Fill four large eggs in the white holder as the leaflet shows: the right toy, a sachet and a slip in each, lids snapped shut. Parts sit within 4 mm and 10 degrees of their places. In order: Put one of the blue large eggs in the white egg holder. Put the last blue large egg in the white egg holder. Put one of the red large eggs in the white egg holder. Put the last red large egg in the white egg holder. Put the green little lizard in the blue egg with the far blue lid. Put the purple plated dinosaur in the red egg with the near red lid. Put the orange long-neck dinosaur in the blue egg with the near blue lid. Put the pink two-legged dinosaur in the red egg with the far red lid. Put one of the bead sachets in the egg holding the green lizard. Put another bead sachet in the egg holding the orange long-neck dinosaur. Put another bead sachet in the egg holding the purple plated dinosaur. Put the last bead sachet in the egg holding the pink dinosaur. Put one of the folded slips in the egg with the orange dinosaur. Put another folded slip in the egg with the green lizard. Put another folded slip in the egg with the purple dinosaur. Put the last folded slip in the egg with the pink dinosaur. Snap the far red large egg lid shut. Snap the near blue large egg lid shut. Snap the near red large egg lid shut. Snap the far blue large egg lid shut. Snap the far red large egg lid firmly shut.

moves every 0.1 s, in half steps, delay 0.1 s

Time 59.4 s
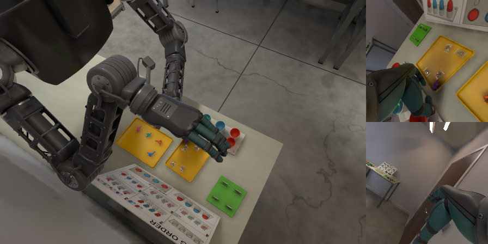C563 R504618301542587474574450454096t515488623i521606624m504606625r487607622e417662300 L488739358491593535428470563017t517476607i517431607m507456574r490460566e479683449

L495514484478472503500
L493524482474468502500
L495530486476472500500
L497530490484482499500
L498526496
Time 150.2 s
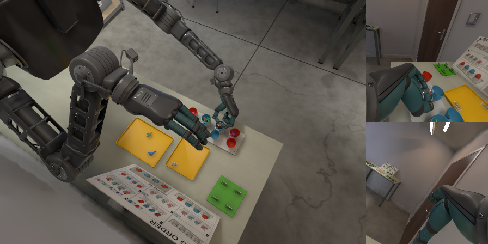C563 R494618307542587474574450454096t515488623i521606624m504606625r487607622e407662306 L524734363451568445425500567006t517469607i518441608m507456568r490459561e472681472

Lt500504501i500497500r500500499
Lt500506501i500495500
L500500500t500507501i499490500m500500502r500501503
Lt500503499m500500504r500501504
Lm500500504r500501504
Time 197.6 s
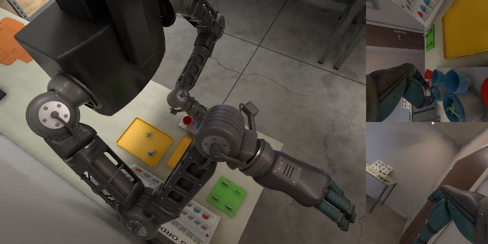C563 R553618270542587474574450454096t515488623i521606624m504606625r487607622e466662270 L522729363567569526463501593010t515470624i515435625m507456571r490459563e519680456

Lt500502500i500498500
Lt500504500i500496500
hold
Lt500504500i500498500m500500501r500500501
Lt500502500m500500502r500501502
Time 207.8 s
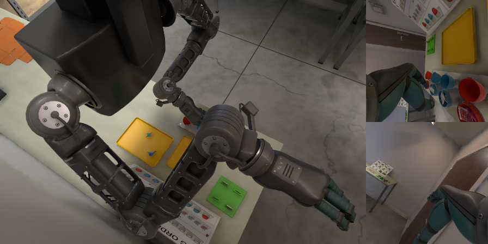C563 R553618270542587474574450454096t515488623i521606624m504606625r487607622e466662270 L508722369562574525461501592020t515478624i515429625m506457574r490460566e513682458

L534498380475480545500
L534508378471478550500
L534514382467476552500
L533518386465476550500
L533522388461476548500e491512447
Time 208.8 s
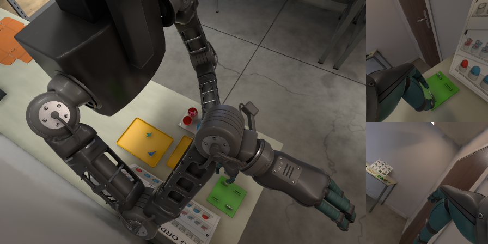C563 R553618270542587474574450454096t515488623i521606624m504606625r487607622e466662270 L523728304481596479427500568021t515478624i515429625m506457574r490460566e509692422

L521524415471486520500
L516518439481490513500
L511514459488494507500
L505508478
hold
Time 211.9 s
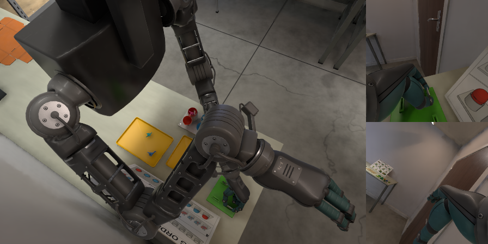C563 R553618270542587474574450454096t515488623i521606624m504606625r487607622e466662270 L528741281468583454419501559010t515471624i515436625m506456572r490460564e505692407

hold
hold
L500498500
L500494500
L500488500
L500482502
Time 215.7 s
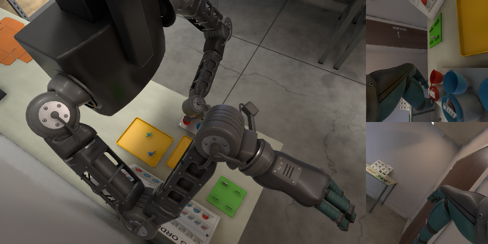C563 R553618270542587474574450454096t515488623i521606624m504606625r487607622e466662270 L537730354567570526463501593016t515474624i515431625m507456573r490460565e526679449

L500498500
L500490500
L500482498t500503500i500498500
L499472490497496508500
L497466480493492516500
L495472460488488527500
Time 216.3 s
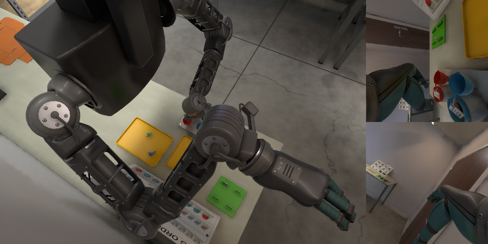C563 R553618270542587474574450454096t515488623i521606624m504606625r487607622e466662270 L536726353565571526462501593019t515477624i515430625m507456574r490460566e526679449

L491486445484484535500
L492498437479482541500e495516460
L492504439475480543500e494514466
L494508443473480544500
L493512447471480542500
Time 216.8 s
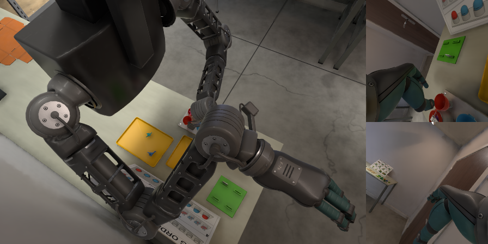C563 R553618270542587474574450454096t515488623i521606624m504606625r487607622e466662270 L533724338531593519447501585020t515478624i515429625m507456574r490460566e525683440

L493514449469480542500
L493514451467478540500
L493514449466478538500
L491518449466480538500
L491520449464480536500
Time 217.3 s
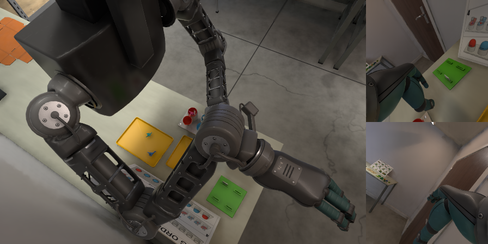C563 R553618270542587474574450454096t515488623i521606624m504606625r487607622e466662270 L530728323493599492432501573020t515478624i515429625m507456574r490460566e519687437

L491520447464480534500
L489520447464482530500e469512490
L487520447466484526500e469512486
L491516457475486518500e471512484
L492512467483490513500
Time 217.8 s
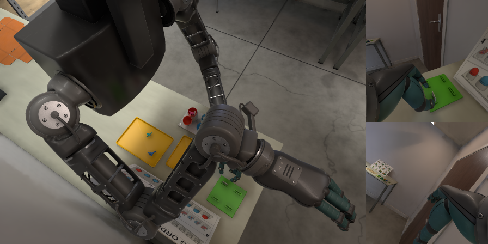C563 R553618270542587474574450454096t515488623i521606624m504606625r487607622e466662270 L526733308470587460421500561020t515478624i515429625m507456574r490460566e511690434

L497506484
hold
L500500500498500500500
hold
hold
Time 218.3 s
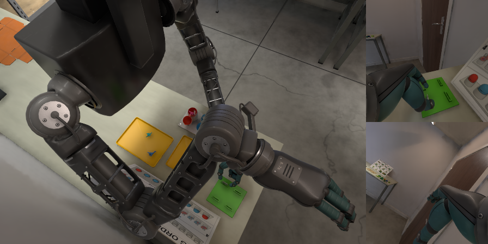C563 R553618270542587474574450454096t515488623i521606624m504606625r487607622e466662270 L526733305468583454419500558020t515478624i515429625m507456574r490460566e508692432

L500508500
L500518500
L500524500
L500522500
L500520500500500498500
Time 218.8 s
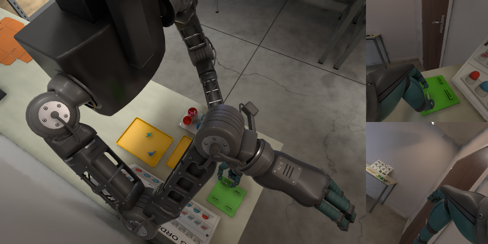C563 R553618270542587474574450454096t515488623i521606624m504606625r487607622e466662270 L526737304467583454419500558020t515478624i515429625m507456574r490460566e507692432

L500520502
L500516500
L500512500
hold
L500502500
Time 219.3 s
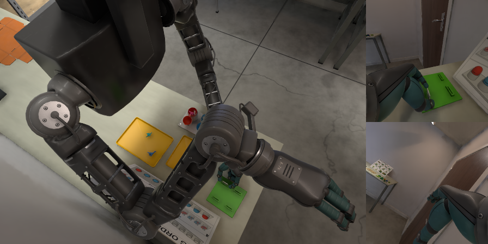C563 R553618270542587474574450454096t515488623i521606624m504606625r487607622e466662270 L525741304468583454419501558020t515478624i515429625m507456574r490460566e506692431

Lt501495500i500505500
Lt501499500i500502500
Lt500497500i500502500m500500498r500500499
Lt500492500i500505500m499500500r500500501
Li500504500
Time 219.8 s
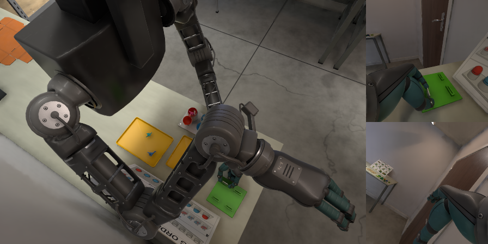C563 R553618270542587474574450454096t515488623i521606624m504606625r487607622e466662270 L525741304468583454419501558016t515475624i515432625m507456573r490460565e506692431

Lt500497500i500505500m500500501r500500501
Lt500501500i500502500
Lt500499499i500503499m500500499r500500498
Lt500497499i500503499m500500498r500500497
Lt500496499m500500497
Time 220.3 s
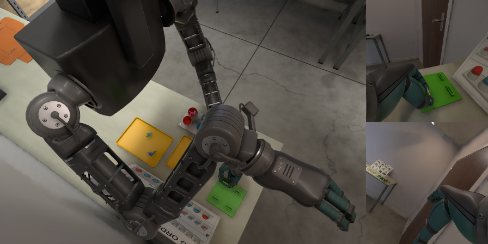C563 R553618270542587474574450454096t515488623i521606624m504606625r487607622e466662270 L525741304468583454419501558011t515471624i515435626m506456574r490460566e506692431

Lr500500498
hold
Lm500500499
hold
L500498500
L500494500
L500488500
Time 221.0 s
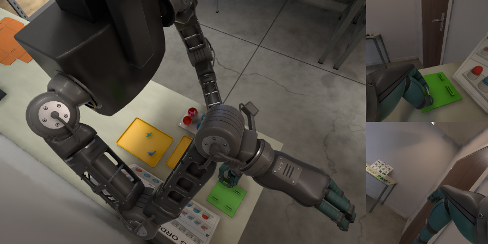C563 R553618270542587474574450454096t515488623i521606624m504606625r487607622e466662270 L525741304468583454419501558010t515471624i515436625m506456570r490460563e506692431

L500482502
L498472504504502498500
L495464512508504495500
L486456527515508491500
L477456549521510485500
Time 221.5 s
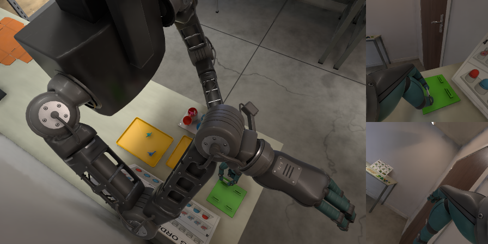C563 R553618270542587474574450454096t515488623i521606624m504606625r487607622e466662270 L525736305469584456419501559010t515471624i515436625m506456570r490460563e507692432

L465460570528514476500e515488541
L456464585534520470500
L452470597540522465500
L447478601543524461500
L446484599541524457500
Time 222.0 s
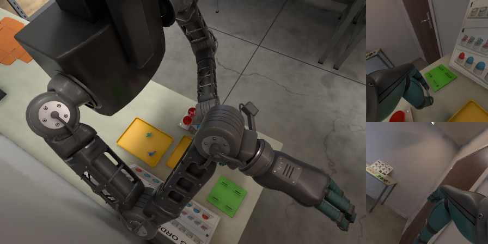C563 R553618270542587474574450454096t515488623i521606624m504606625r487607622e466662270 L517725326487598484429501570010t515471624i515436625m506456570r490460563e510689442

L448488599539524454500
L449492601539524452500
L447496603537526450500e496488534
L445500607533526448500e495484540
L445502611531524450500e489480547
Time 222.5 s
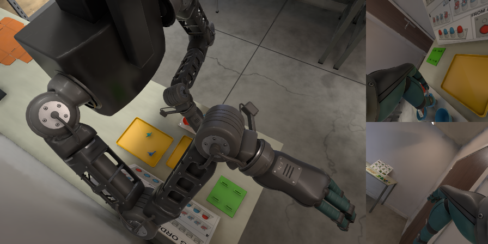C563 R553618270542587474574450454096t515488623i521606624m504606625r487607622e466662270 L506722351524596514444501583010t515471624i515436625m506456570r490460563e509686452

L447506605525520455500e485480547
L456512589518516465500e487480541
L468520566514512475500e490486529
L479526547509508483500e493490518
L488528523505504490500
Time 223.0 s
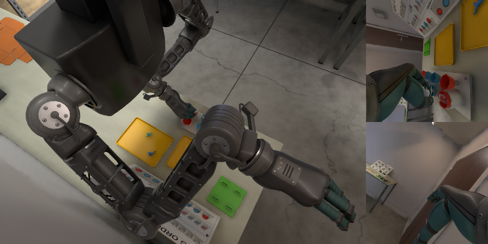C563 R553618270542587474574450454096t515488623i521606624m504606625r487607622e466662270 L494723379563573525462501592010t515471624i515436625m506456570r490460563e507680464

L495526508
L500520500
L500512498t500498500
L500506500t500499500i500501500
Lt500501500i500499500
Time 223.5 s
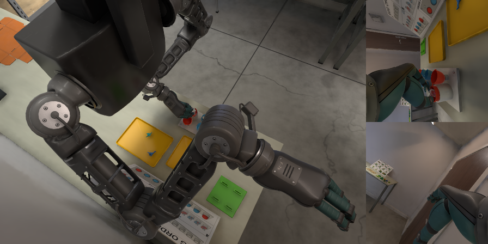C563 R553618270542587474574450454096t515488623i521606624m504606625r487607622e466662270 L492729381567570526464501593010t515471624i515436625m506456570r490460563e506680464

Lt500503500i500497500
Lt500503500i500496500
Li500497500
Lt500502500i500498500m500500502r500500501
Lr500500502
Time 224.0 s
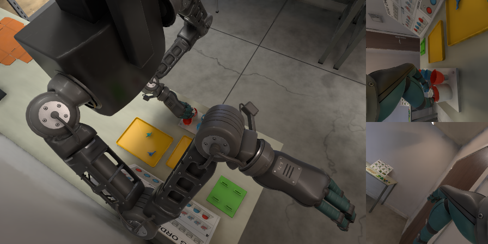C563 R553618270542587474574450454096t515488623i521606624m504606625r487607622e466662270 L492729382567570526464501593016t515474624i515431625m506456571r490460563e506680464

Lm500500502r500500503
Lm500500502
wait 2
L500490500
L500480500500498500500t501507500i500494500
L504466496500496500500t501512500i500489500
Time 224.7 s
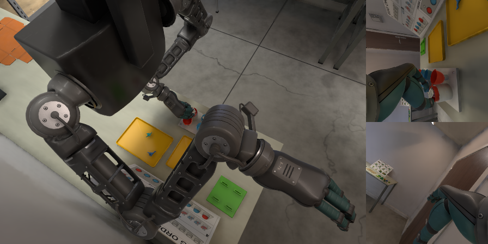C563 R553618270542587474574450454096t515488623i521606624m504606625r487607622e466662270 L492729382567570526464501593016t515475624i515431625m506457574r490460566e506680464

L513456487500492498500e484506499
L532458464500486496500t500506500e460516491
L554468443502480496500e448528473
L571486426502472496500e439540446
L581500417502466494500e433546422
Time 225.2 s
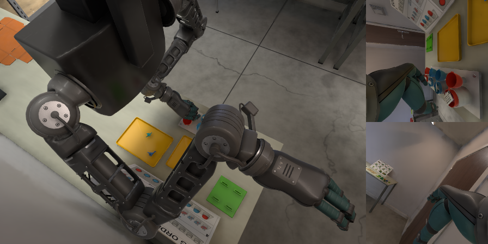C563 R553618270542587474574450454096t515488623i521606624m504606625r487607622e466662270 L499719375565569533454501589033t515487624i515420625m506456574r490460566e499683462

L584512415502464494500e438546402
L584518415502464494500e441540388
L586520415504464494500e462530377
L583520417504466496500
L579518423502472496500
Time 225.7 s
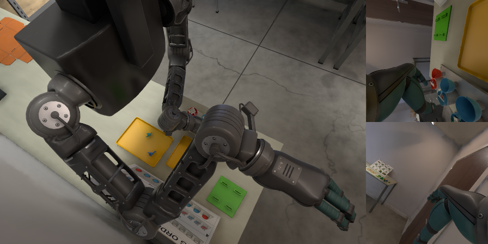C563 R553618270542587474574450454096t515488623i521606624m504606625r487607622e466662270 L519721356555565553430500571034t515487624i515420625m506456574r490460566e484694435

L568516434500478496500
L549512451500486498500
L532508468500492500500
L517504485500496500500
hold
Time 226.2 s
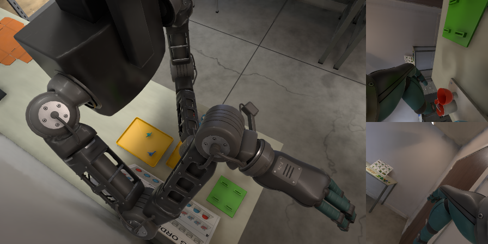C563 R553618270542587474574450454096t515488623i521606624m504606625r487607622e466662270 L536725339543561566416500554034t515487624i515420625m506456574r490460566e487695411

hold
L498500500
hold
hold
B496500500
B487500500
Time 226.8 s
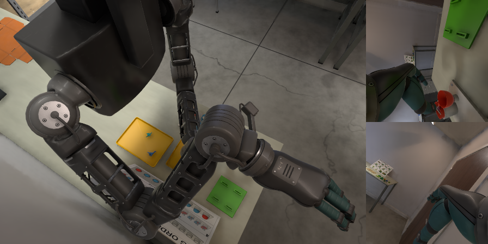C563 R553618270542587474574450454096t515488623i521606624m504606625r487607622e466662270 L537725339543561566416500554034t515487624i515420625m506456574r490460566e488694411

B474500500
B461500500
B450500500
B442499500
B438499500
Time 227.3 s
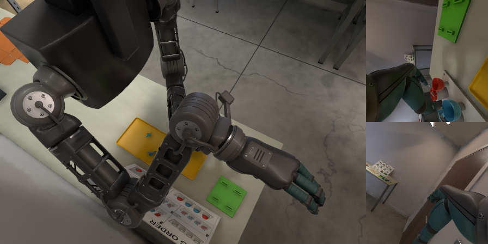C563 R542618277542587474574450454096t515488623i521606624m504606625r487607622e453662278 L527725345543561566416500554034t515487624i515420625m506456574r490460566e475694419

B437500500
B439500500
B444499499
B452499499
B463500500
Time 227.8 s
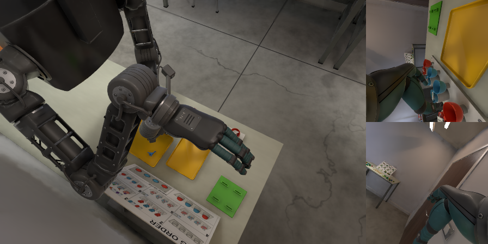C563 R512618296542587474574450454096t515488623i521606624m504606625r487607622e425662295 L496726364543561566416500554034t515487624i515420625m506456574r490460566e447694436

B476500500
B490500500
L504498494
hold
hold
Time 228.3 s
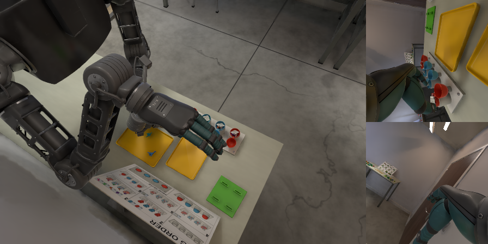C563 R502618301542587474574450454096t515488623i521606624m504606625r487607622e415662301 L486725370543561566416501554034t515487624i515420625m506456574r490460566e437695442

hold
hold
hold
L504510504
L507520508
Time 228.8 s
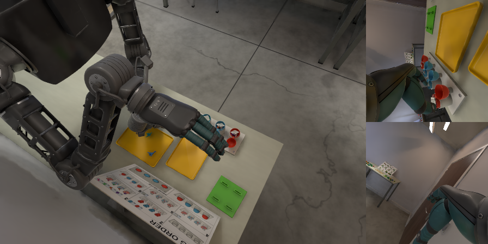C563 R503618301542587474574450454096t515488623i521606624m504606625r487607622e416662301 L487725370543561566416501554034t515487624i515420625m506456574r490460566e438694442

L507526510500500498500
L506526506498502498500
L502526502
L502526502
L500522502
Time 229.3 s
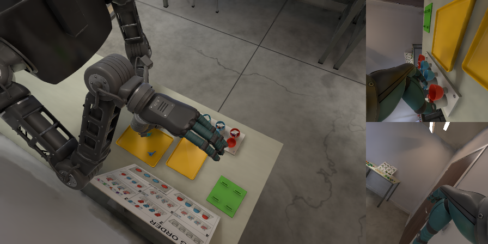C563 R502618301542587474574450454096t515488623i521606624m504606625r487607622e415662301 L488732371544562565416502555034t515487624i515420625m506456574r490460566e438695444

L500514500
hold
hold
L500500500t500494500i500505500
hold
